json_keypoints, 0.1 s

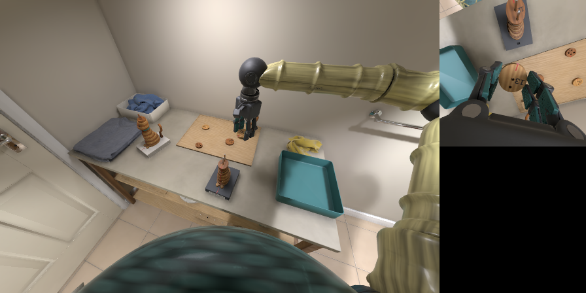R 608 -63 254, 1 0 -100, 77 63 1, 52. Base. Head 4 46. Camera 130 5 657, 69 5 -73, 7 -100 0
{"arm": {"points": [607.6, -62.9, 374.3, 580.5, -85.5, 254.1, 636.0, -40.0, 254.5]}, "base": [0.0, 0.0, 0.000], "head": [0.071, 0.811]}

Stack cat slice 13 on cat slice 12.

{"arm": {"points": [572.1, -35.7, 384.7, 552.9, -60.2, 264.7, 590.8, -11.1, 264.7]}}
